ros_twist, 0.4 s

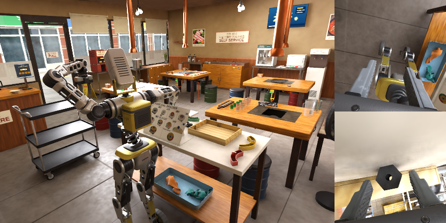R 30 -667 29, -80 -32 -51, 37 -93 1, 60. L 313 140 456, 0 0 -100, 0 -100 0, 46. Base. Camera -1083 805 798, 64 -69 -33, -74 -67 -3

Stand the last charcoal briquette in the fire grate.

right_twist: {linear: {x: -0.007, y: -0.003, z: -0.016}, angular: {x: 0.00, y: 0.00, z: 0.00}}
right_gripper: {position: 0.060}
left_twist: {linear: {x: 0.000, y: 0.000, z: 0.000}, angular: {x: 0.00, y: 0.00, z: 0.00}}
left_gripper: {position: 0.046}
cmd_vel: {linear: {x: 0.000, y: 0.000}, angular: {z: 0.000}}
